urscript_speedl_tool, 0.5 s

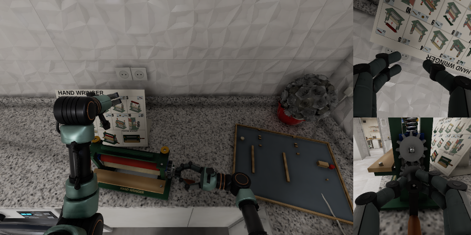R 11 651 266, -98 5 20, 20 -2 98, 12, tips 0 -15 144, 12 13 145, -12 15 146. L -262 434 458, -8 62 78, -94 22 -27, 34, tips 0 26 145, 12 -25 147, -12 -25 147. Base. Head 0 49. Camera 757, 0 75 66, 100 0 0

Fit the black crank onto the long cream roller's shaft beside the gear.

speedl(in_tool([0.001, -0.001, 0.020, 0.00, 0.00, 0.00]), a=5) # right
rq_move(255) # right
set_thumb([0.000, 0.000, 0.000]) # right
set_index([0.000, 0.000, 0.000]) # right
set_middle([0.000, 0.000, 0.000]) # right
speedl(in_tool([0.000, 0.001, 0.000, 0.00, 0.00, 0.00]), a=5) # left
rq_move(186) # left
set_thumb([0.000, 0.000, 0.000]) # left
set_index([0.000, 0.000, 0.000]) # left
set_middle([0.000, 0.000, 0.000]) # left
set_base([0.000, 0.000, 0.000])
set_head([0.00, 0.00])
